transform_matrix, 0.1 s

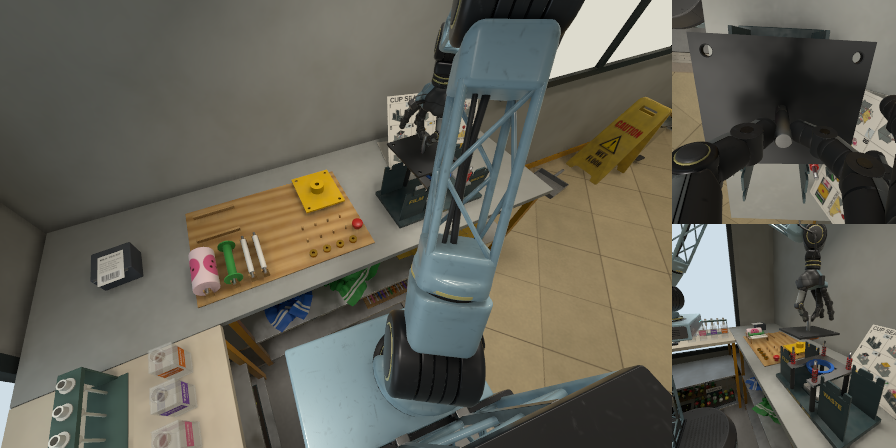R 653 -359 320, 0 0 -100, 100 7 0, 9, tips 0 -18 175, 30 95 176, 0 14 178, -30 95 177. Base. Head -19 53. Camera 10 178 888, 57 -20 -80, -33 -94 0
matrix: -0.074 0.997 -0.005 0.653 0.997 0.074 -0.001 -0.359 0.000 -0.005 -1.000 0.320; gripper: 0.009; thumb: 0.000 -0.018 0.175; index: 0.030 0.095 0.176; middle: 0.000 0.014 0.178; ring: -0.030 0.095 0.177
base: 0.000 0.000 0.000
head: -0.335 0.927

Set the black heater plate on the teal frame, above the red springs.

matrix: -0.074 0.997 -0.006 0.652 0.997 0.074 -0.005 -0.362 -0.004 -0.006 -1.000 0.309; gripper: 0.000; thumb: 0.000 0.004 0.164; middle: 0.000 -0.021 0.159; ring: -0.030 0.094 0.177
